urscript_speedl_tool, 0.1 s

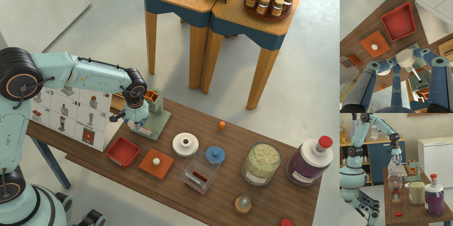R -103 1024 668, 1 100 2, -5 -2 100, 27, tips 0 -6 145, 43 25 147, -7 5 146. Base. Camera 1203, 1 82 58, 100 -2 0

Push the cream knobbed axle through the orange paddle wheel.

speedl(in_tool([-0.009, 0.004, 0.002, 0.01, -0.01, 0.09]), a=5)
rq_move(234)
set_thumb([0.000, 0.000, 0.000])
set_index([0.000, 0.000, 0.000])
set_middle([0.000, 0.000, 0.000])
set_base([0.000, 0.000, 0.00])
